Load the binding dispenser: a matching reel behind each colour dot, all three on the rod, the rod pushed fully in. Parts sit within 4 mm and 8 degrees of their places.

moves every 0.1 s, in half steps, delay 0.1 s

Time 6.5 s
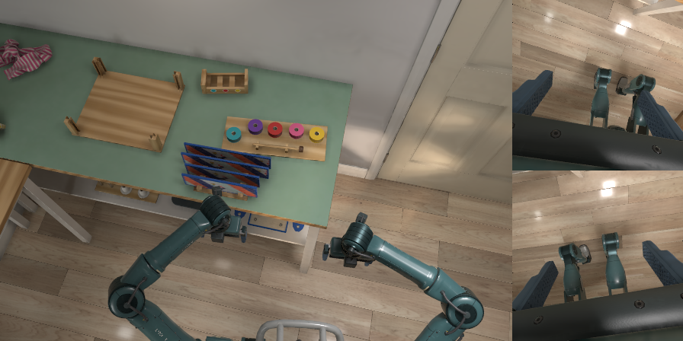C564 R554845343500600501599500487110e616804302 L465836358500600500599500486110e411795307

hold
B502501502
B509503509
B518506518
B527510527
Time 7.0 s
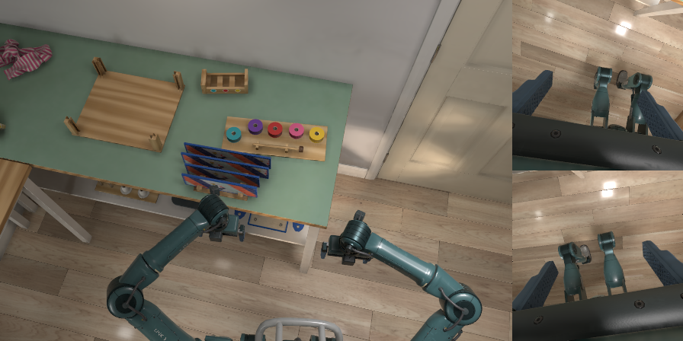C564 R552845346500600501599501489110e615804304 L463836359500600500599500488110e410795308

B535513535
B542516542
B548519548
B553521553
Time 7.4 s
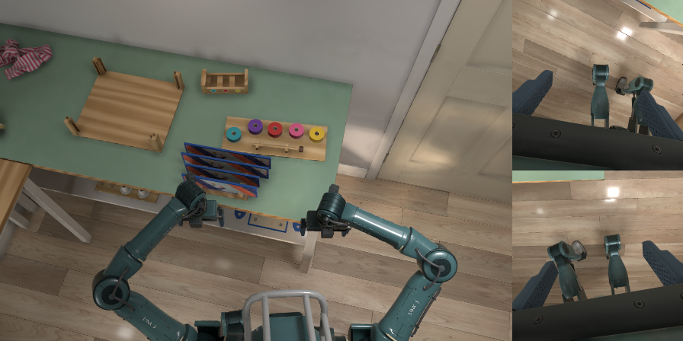C564 R533845370499600501600500502110e600804339 L443836371500600500600500502110e397795314

B558523558
B561524561
B563525564
B563526564
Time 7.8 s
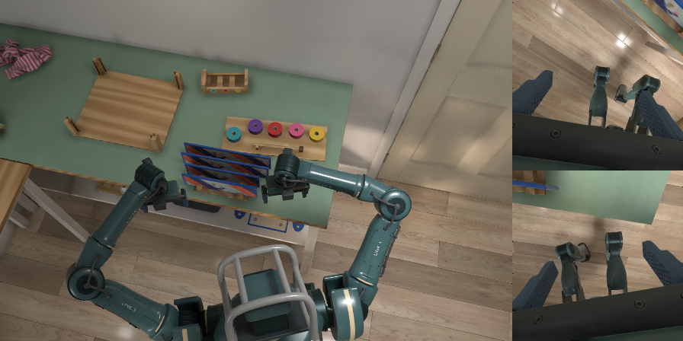C564 R506845396499600500598500518110e582804370 L417836383500600500598500518110e384795318

B562526564
B561525562
B557523558
B554521555
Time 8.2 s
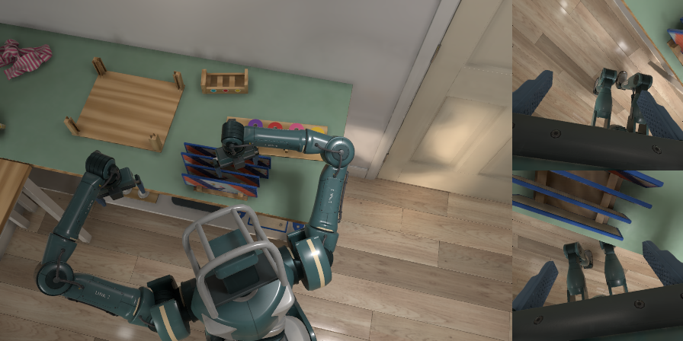C564 R469845420500600500593500537110e548804410 L384836390500600500593500536110e364795320

B549519550
B542516543
B535514536
B527510527
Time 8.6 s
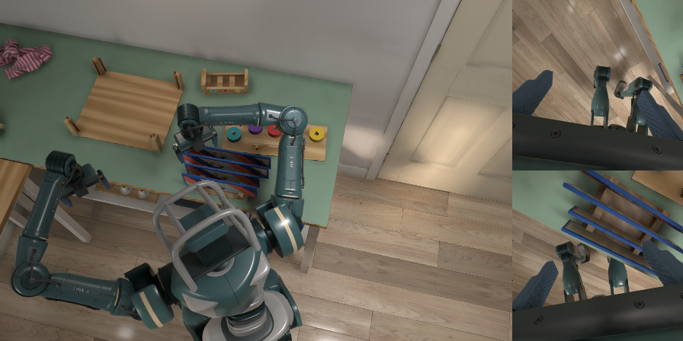C564 R436845434500600500586500551110e510804440 L357836391500600500586500551110e346795318

B519507519
B511503510
hold
hold
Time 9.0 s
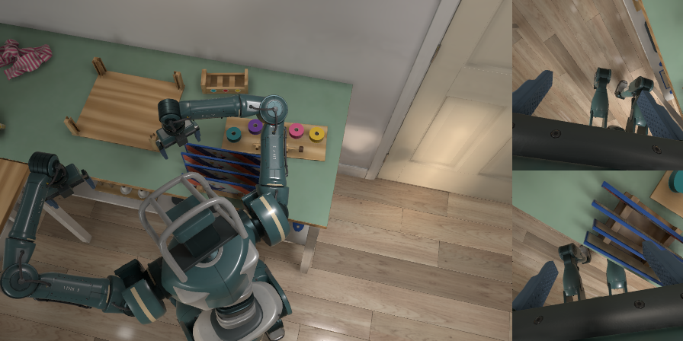C564 R427845437500600500584500554110e502804446 L350836391500600500584500554110e342795318

hold
hold
hold
hold
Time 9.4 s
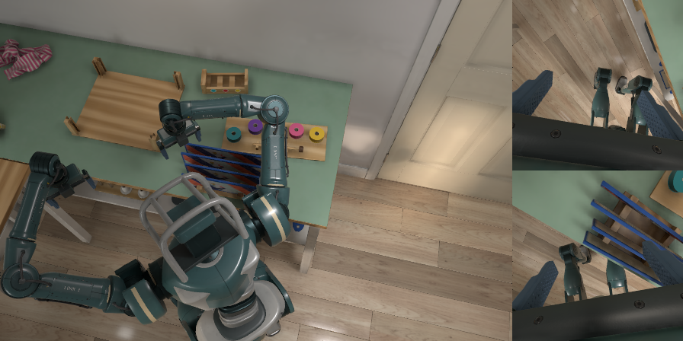C564 R428845437499600500584500554110e502804446 L351836391500600500584500554110e342795318

R506504515502502501460
R512512532502506501460
R522522558505512503460
R530528583507514504460
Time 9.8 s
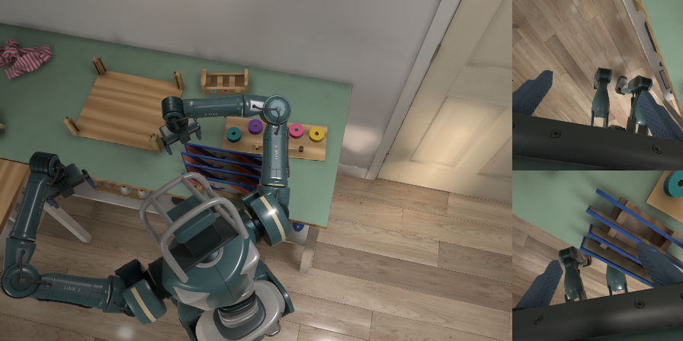C564 R430847442499600502586500551092e504805446 L351836391500600500584500554110e342795318

R536532596509516504460
R536534600511518503460e538524505
R536534600511518503466e536522504
R536534600511518503500e530524503
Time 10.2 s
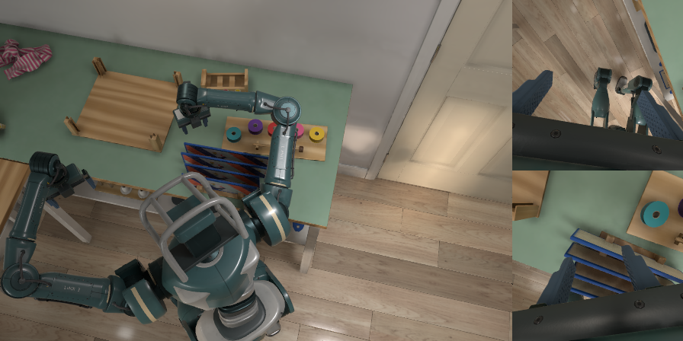C564 R437854463496599509592500540056e512811448 L351836391500600500584500554110e342795318

R539536602511518503500e526526504
R539536602511518503500e519522504
R537534602511518503500
R538534600511520503500
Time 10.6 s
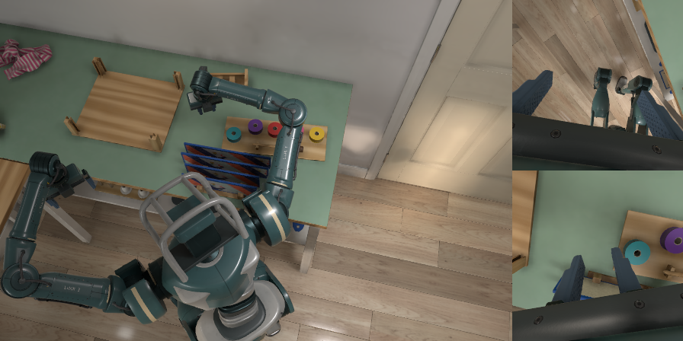C564 R445862486495598517596500527036e518817449 L351836391500600500584500554110e342795318

R539534602513520501500
R539534602513518501500
R536532600513518501500
R536532600513518501500
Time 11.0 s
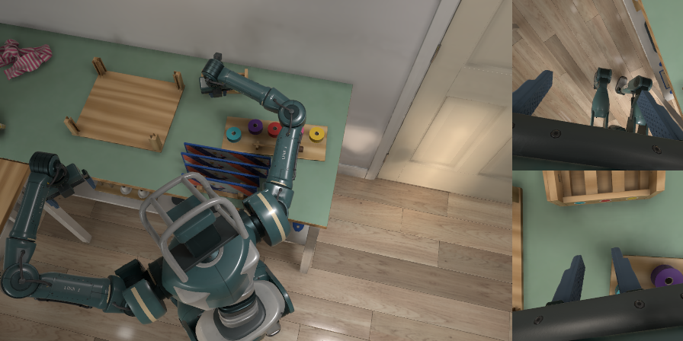C564 R454869509497596526599500512036e518822451 L351836391500600500584500554110e342795318

R532530591511516502500
R529526577508514500500
R518516551506508501500
R506508525504504501500
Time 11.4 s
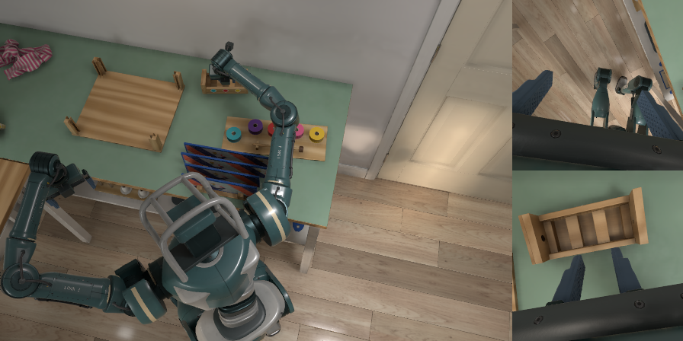C564 R461876527500595532600500501036e512826453 L351836391500600500584500554110e342795318

R500500510
R499500502
hold
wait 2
R500504508
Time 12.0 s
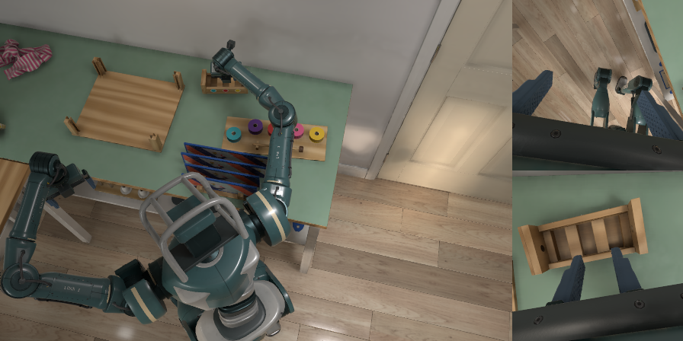C564 R462876529500594534600500500036e511827454 L351836391500600500584500554110e342795318

R502510518
R506522532
R507534539502502500500
R505550528
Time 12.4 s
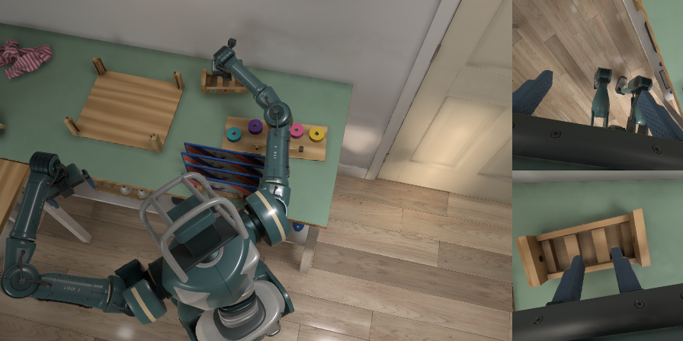C564 R462880534500594534600500499036e507829454 L351836391500600500584500554110e342795318

R503558514
R503554505
R500540502
R500524500
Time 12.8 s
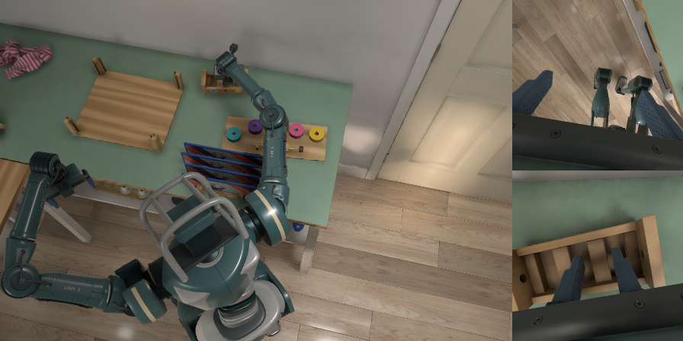C564 R463891537500594534600500499036e504835455 L351836391500600500584500554110e342795318

R500512500
hold
R500502500
R500500500500500500464
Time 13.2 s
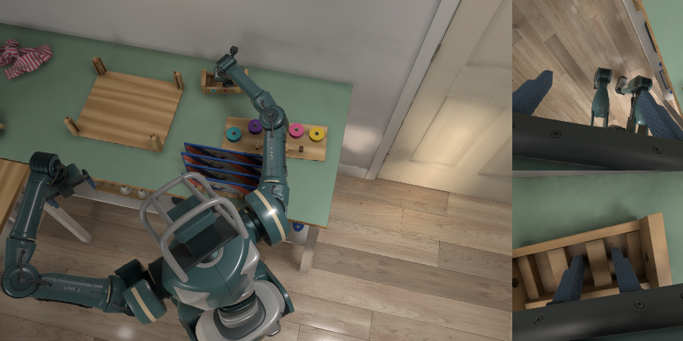C564 R463894537500594534600500499036e504837456 L351836391500600500584500554110e342795318

hold
hold
hold
hold
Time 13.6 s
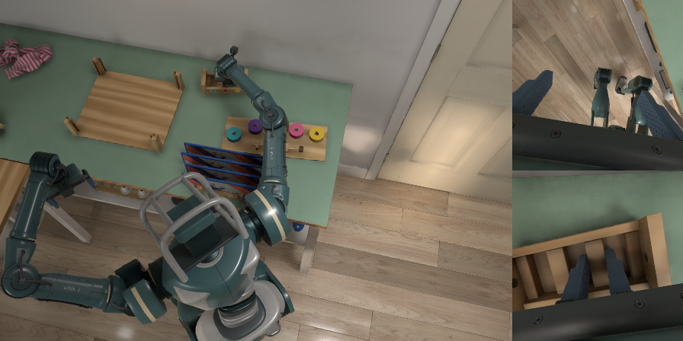C564 R463894537501594534600500499021e504837456 L351836391500600500584500554110e342795318

hold
R498494500
R498486499
R499466496500498500500
R497448488
R487436462500492500500e533458492
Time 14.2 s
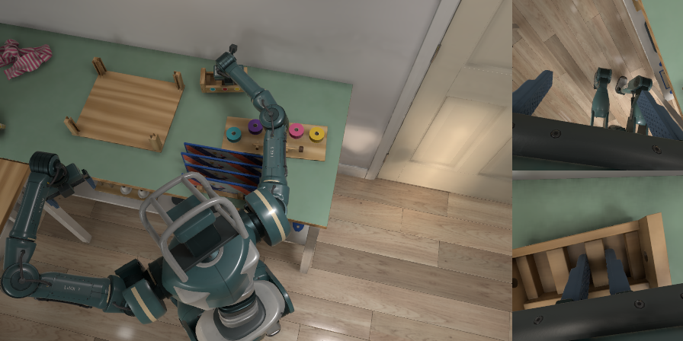C564 R463889537501594534600499500021e504835455 L351836391500600500584500554110e342795318

R476436434500486500500e552454487
R472444418500482502500e558464486
R471454412499482502500e554472483
R468460411498482500500e541476484
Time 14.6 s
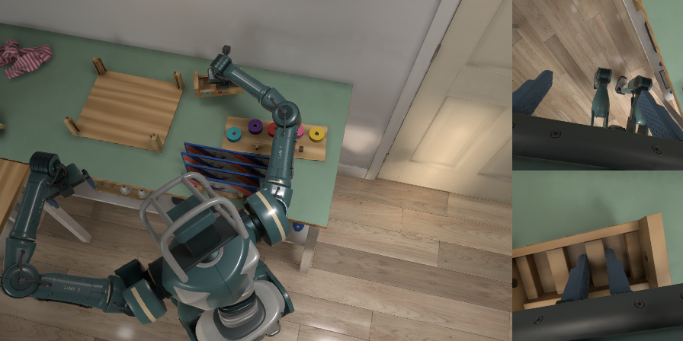C564 R458877522497594535599500510021e514827453 L351836391500600500584500554110e342795318

R468462409500480500500e534478486
R467464407500480500500
R467466407498480500500
R467468407498480500500
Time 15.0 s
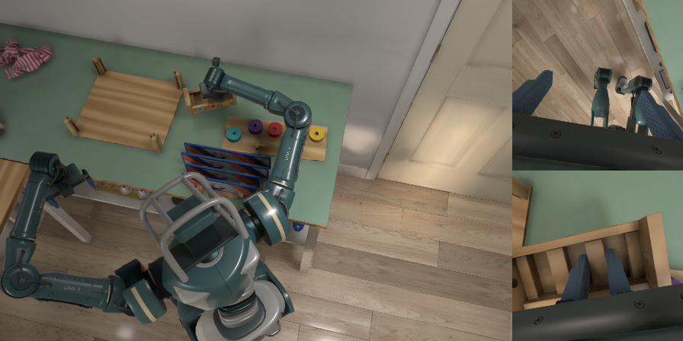C564 R451869502492594534597499525021e522822450 L351836391500600500584500554110e342795318

R467470405498480500500
R464472404498480500500
R465476406498478500500
R464482404500478502500e497480495
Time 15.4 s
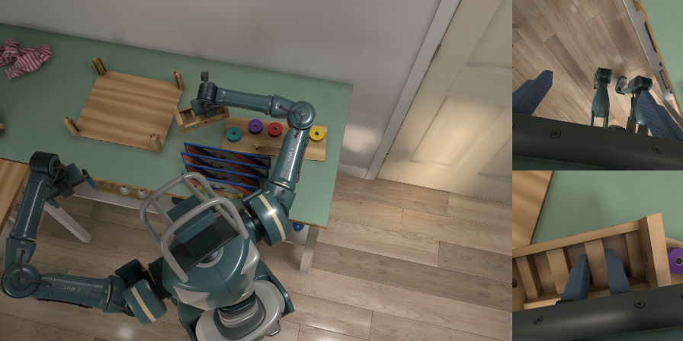C564 R444863482487594532592499540021e524819448 L351836391500600500584500554110e342795318

R466486403500480502500e493480496
R467492405498480500500e485482497
R471498412498480500500
R478500435498486500500
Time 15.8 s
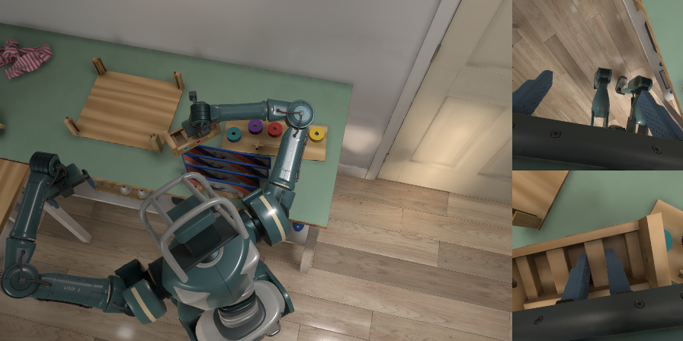C564 R437861461482594530585499553021e523815447 L351836391500600500584500554110e342795318

R486502458498492500500
R491502481
R497500495500498500500
hold
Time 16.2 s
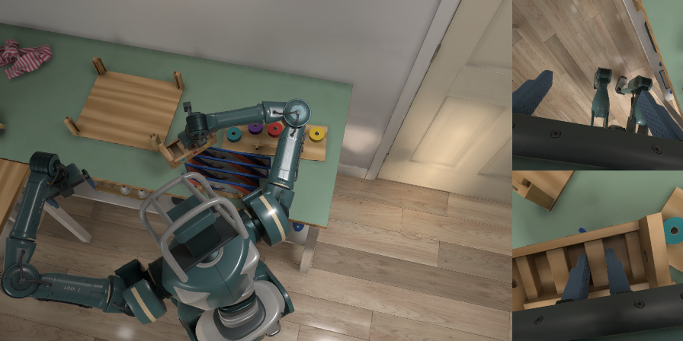C564 R435861453481594528581499558021e520814447 L351836391500600500584500554110e342795318

R500498500
hold
B500500495
B500500485
R500498500499500502500 B500500474
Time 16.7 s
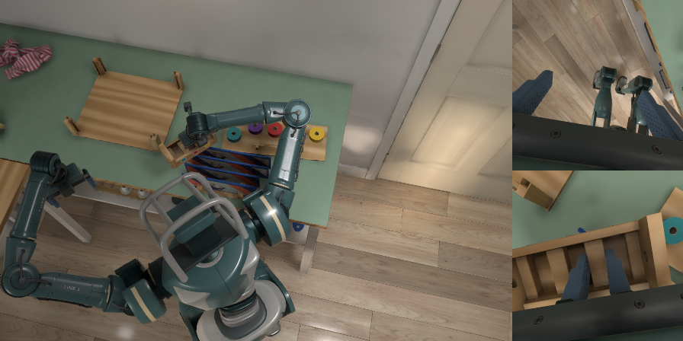C564 R436861453481594528582499558021e520814447 L351836392500600500585500553110e342795318

B500500465
B500500457
B500500448
B500500440
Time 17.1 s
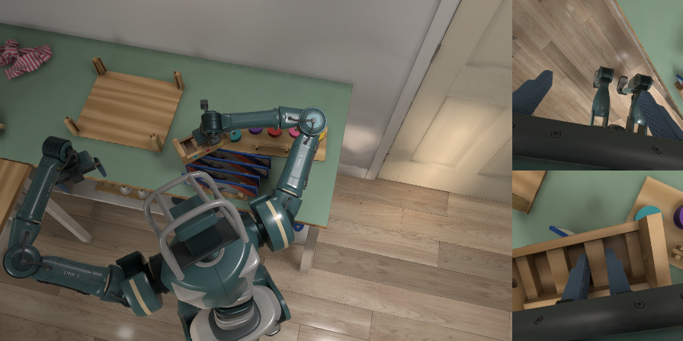C564 R449861455484594530588500548021e531814440 L358836404500600500591500543110e341795330

B500500434
B500500429
B500500426
B500500422
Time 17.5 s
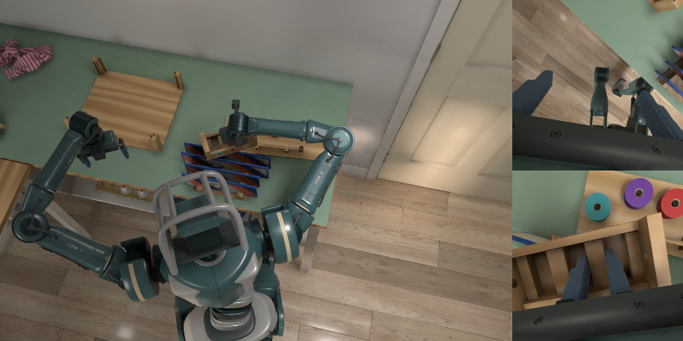C564 R474861454490594533596500528021e550814424 L374836424500600500597500523110e342795354

B500500421
B500500422
B500500423
B500500427
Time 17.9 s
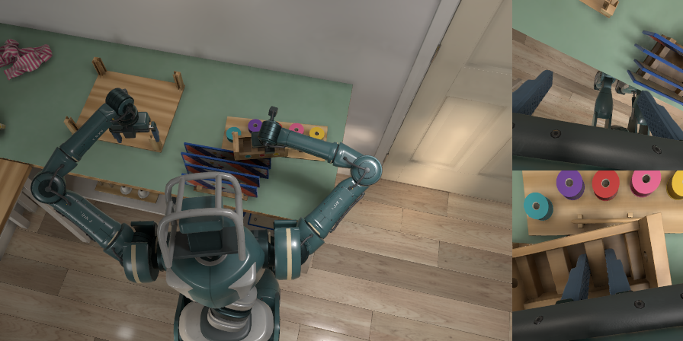C564 R502861447498594534600500505021e569814399 L398836441500600500600500499110e349795381

B500500431
B500500437
B500500443
B500500451
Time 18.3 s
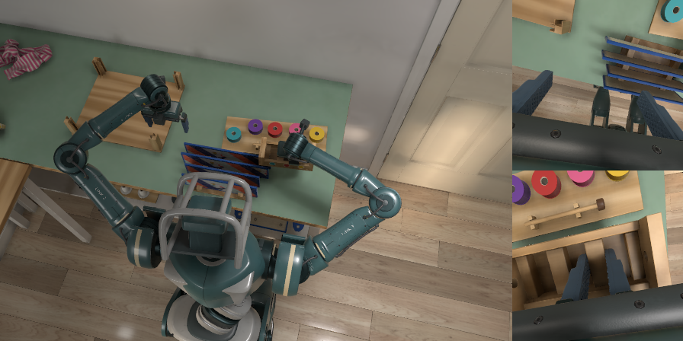C564 R523861436505594534599500484021e579814374 L420836452500600500598500478110e361795404

B500500460
B500499470
B500499480
B500500490
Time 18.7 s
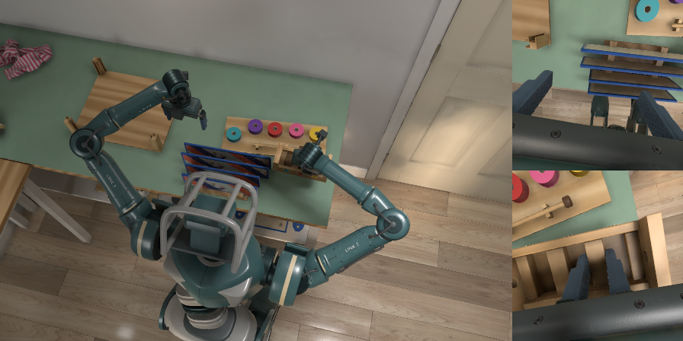C564 R534861428509594533596500473021e583814359 L434836455500600500595500467110e370795415

hold
hold
hold
hold
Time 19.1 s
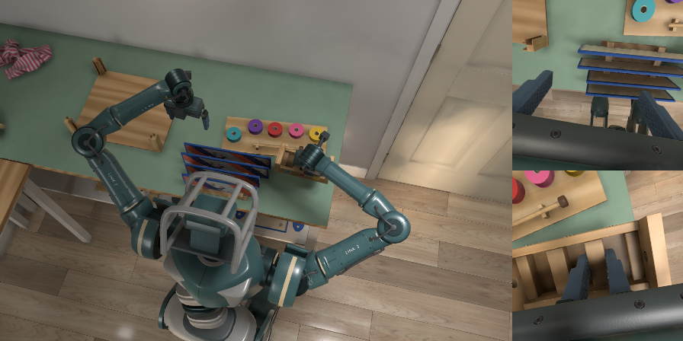C564 R535861427510594533596500472021e583814356 L435836455500600500594500467110e372795417

R498510500
R496526501
R496550501500498500500
R495570503
